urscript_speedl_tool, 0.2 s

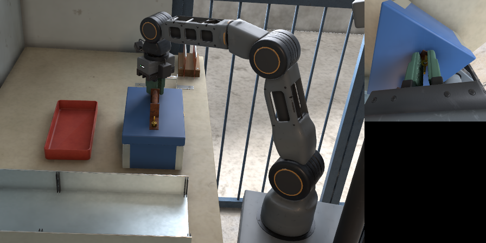R -32 706 1294, 1 100 -1, 73 0 68, 12. Base. Camera 1648, 3 53 85, 100 -6 0

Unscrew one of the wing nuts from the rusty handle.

speedl(in_tool([0.000, 0.000, 0.000, 0.00, 0.00, -1.75]), a=5)
rq_move(252)
set_base([0.000, 0.000, 0.00])
